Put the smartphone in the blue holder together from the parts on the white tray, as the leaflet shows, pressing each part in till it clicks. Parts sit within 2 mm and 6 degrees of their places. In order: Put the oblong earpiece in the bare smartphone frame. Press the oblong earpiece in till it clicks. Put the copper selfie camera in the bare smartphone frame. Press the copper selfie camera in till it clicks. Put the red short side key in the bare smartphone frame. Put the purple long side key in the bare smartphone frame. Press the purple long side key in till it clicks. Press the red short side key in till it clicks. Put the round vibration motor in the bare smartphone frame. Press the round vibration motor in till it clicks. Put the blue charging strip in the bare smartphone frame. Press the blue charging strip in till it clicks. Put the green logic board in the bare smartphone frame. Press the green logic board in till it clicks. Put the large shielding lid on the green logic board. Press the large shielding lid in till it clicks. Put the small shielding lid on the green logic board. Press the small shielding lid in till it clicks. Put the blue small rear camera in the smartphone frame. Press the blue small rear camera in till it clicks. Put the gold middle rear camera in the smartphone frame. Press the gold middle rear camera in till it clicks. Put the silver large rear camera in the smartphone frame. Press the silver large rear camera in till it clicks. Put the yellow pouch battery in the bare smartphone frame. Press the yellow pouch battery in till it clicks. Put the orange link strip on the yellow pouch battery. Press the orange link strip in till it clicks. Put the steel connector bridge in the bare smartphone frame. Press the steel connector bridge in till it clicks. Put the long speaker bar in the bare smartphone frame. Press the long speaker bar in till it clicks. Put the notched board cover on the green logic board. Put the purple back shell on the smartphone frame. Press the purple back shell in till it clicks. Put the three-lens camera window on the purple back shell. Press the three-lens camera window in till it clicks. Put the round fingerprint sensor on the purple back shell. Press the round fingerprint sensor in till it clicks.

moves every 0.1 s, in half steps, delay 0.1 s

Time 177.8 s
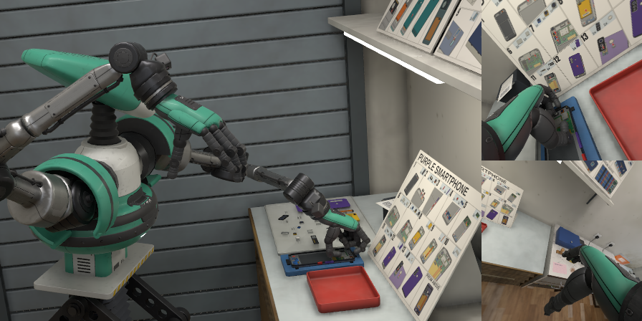C516 R480590549499600500597501475096t515488623i521606624m504606625r487607622l472604602e384584558 L552698701502600500401502484017t517476606i517431608m506456574r490460566l479461559e481649770

L496486499t500498500i501505500
L494488500i500505500
L494488500t500498500i500505500
L494488500501500499500t500497500i500505500
L496488499t501496500i501505500
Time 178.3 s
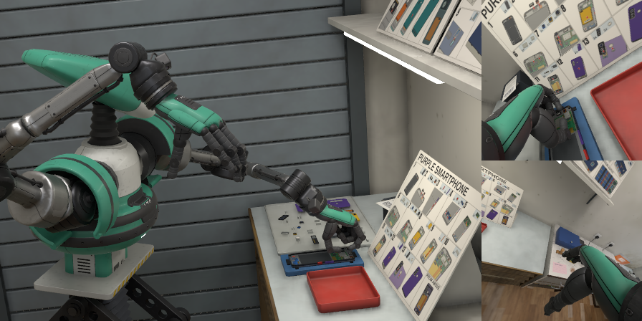C516 R480590549499600500597501475096t515488623i521606624m504606625r487607622l472604602e384584558 L551695701504600500401504484008t517471606i518439608m506456574r490460566l479461559e481648771

L496488502500500497500t501496500i501505500
L496488502t500496500i501505500
L496490502t500497500i501505500
Lt499497500
Lt500497500
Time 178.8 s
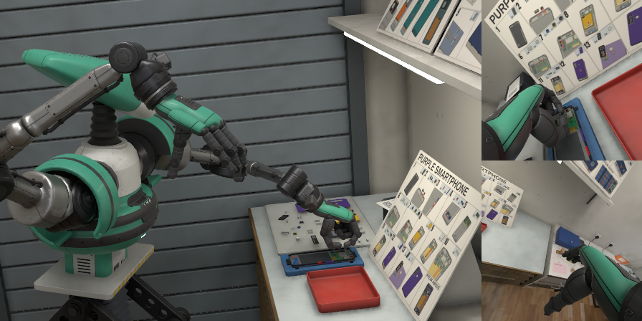C516 R480590549499600500597501476096t515488623i521606624m504606625r487607622l472604602e384584558 L550692701505600500401505484000t518465607i519447608m506456574r490460566l479461559e480647772

Lt500496500
Lt500496500i499501500
L499498499t500495499
L499494499t500499499i500502499
L500490500t501498498i501504498m500500498r500500498l500500499
